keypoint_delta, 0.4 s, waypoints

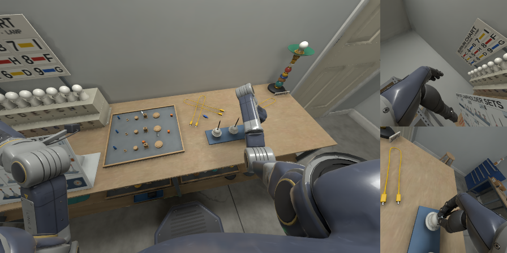R 364 608 481, 0 100 0, 99 0 -16, 0, tips 15 39 124, 23 52 125, 6 58 126, -10 43 56, -22 42 51. L -520 318 194, -76 62 19, 54 77 -36, 96, tips 15 12 123, 21 -106 124, 4 -106 125, -13 -107 122, -28 -104 102. Base. Head -11 54. Camera 711, 0 81 59, 100 0 0

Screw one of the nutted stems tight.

R500500500505499497496499502t500499500i500501500m500501500r501499500l500500501 L500500500 B500500500
